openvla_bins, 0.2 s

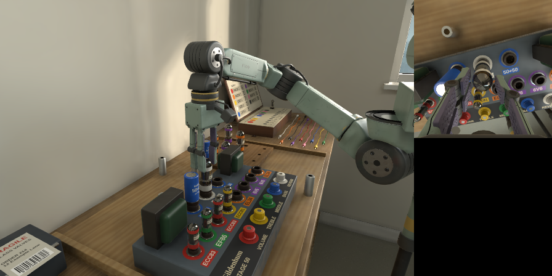R -3 55 649, 1 95 32, 68 -24 69, 40. Base. Camera 432, -1 -95 -32

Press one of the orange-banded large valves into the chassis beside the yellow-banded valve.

129 100 124 128 128 128 102 128 128 128
